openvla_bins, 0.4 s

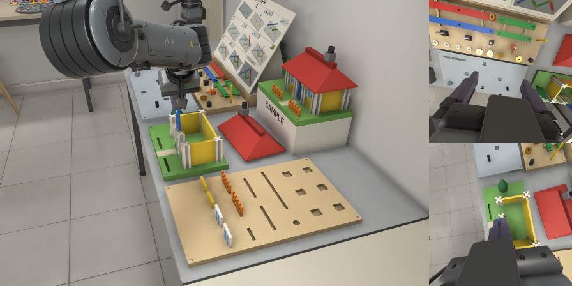R -100 -106 981, -14 46 88, 95 -17 24, 5. L -77 -349 1275, 1 83 55, 30 53 -80, 94. Base. Camera 611, -1 -83 -55

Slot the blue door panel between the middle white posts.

128 134 132 128 129 129 12 128 128 128 128 128 128 255 128 128 128
